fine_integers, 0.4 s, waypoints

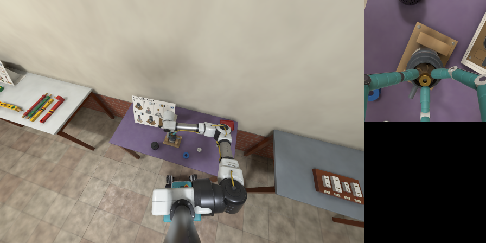R 494 74 159, 0 0 -100, 92 -40 0, 22, tips 0 -18 199, 14 9 200, -15 9 200. Base. Camera 43 -7 1215, 48 -1 -88, -3 -100 0
49376,7436,15940,-26222,-17241,-15,2155,0,-1764,19907,1449,850,19966,-1473,865,19954,0,0,0

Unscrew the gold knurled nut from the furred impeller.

49389,7416,15950,-28325,-13454,12,13,0,-1038,19933,775,428,19965,-1270,693,19973,6,5,1
